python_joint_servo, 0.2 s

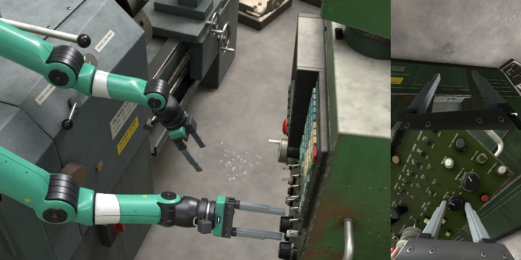R joints 11 33 51 -117 -15 -4, 633 -383 1090, 91 -42 0, -21 -47 -86, 46. L joints -22 54 28 0 -55 0, 561 -27 954, 43 -17 -89, 37 93 0, 80. Torso joints 391. Base. Camera 294 -929 1988, 19 68 -70, 96 -27 0
right.servo_j([0.194, 0.568, 0.885, -2.038, -0.267, -0.062])
right.gripper.move(0.046)
left.servo_j([-0.385, 0.942, 0.488, -0.005, -0.953, 0.007])
left.gripper.move(0.080)
torso.move(0.391)
base.move(0.000, 0.000, 0.000)

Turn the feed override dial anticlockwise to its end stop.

right.servo_j([0.198, 0.607, 0.811, -2.144, -0.279, 0.050])
left.servo_j([-0.385, 0.942, 0.488, -0.005, -0.955, 0.007])
